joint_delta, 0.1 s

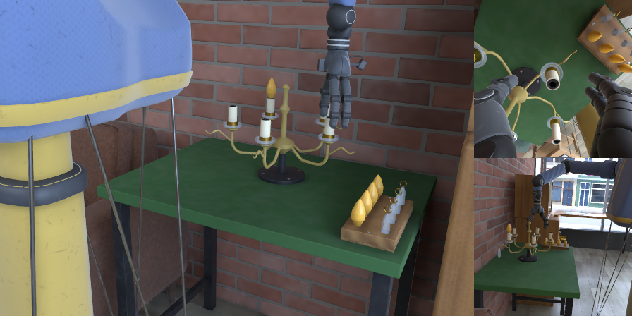R joints 102 42 -121 111 -68 3 -61, 685 -258 224, -5 -1 -100, -79 -61 4, 131, tips 0 -78 177, 15 75 178, -15 76 178. Torso joints 839. Base. Camera -544 -728 520, 80 51 -32, 54 -84 2

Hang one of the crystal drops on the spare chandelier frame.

R516512500504490512481484t500506500i500487500m500489500 B500500500
